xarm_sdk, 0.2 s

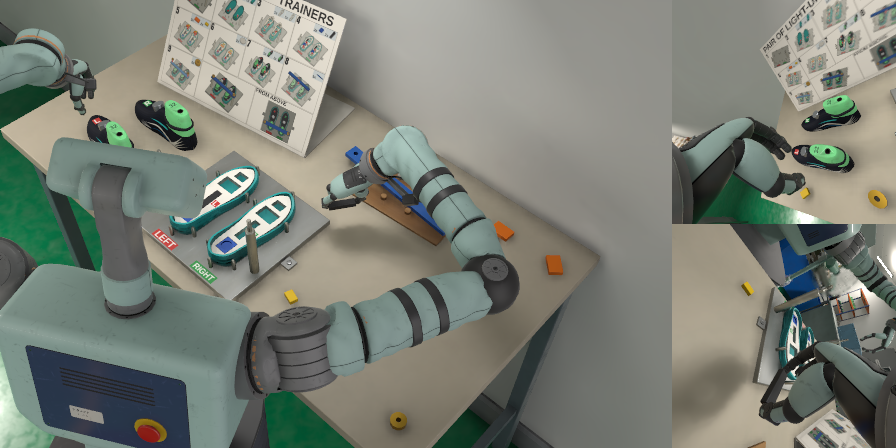R 512 -200 77, 31 15 -94, -45 89 -1, 31, tips 13 10 105, 12 71 105, 6 38 53. L 521 297 213, -1 0 -100, -98 -20 1, 31, tips 13 -18 104, 18 -61 105, 3 -61 105. Base. Camera -444 -414 1195, 62 15 -77, 24 -97 1
right.set_servo_cartesian([511.7, -199.8, 77.2, -179.5, 20.1, -152.9])
right.set_gripper_position(331)
right.move_thumb(12.7, 10.3, 104.6)
right.move_index(12.0, 70.7, 105.2)
right.move_middle(5.5, 37.9, 52.6)
left.set_servo_cartesian([521.4, 296.7, 212.6, 179.6, 0.3, -78.4])
left.set_gripper_position(323)
left.move_thumb(13.0, -17.6, 104.0)
left.move_index(17.8, -60.7, 105.3)
left.move_middle(3.3, -60.8, 105.3)
base.move(0.0, 0.0, 0.0)

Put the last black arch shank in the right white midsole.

right.set_servo_cartesian([486.9, -146.4, 81.7, -180.2, 19.8, -142.1])
right.set_gripper_position(173)
right.move_thumb(12.9, 21.0, 103.7)
right.move_index(12.8, 60.0, 104.6)
right.move_middle(5.5, 38.1, 52.1)
left.set_servo_cartesian([521.1, 297.0, 212.4, 179.7, 0.2, -78.4])
left.move_thumb(13.1, -17.5, 104.0)
left.move_index(17.4, -61.1, 105.1)
base.move(0.1, -0.1, 0.0)
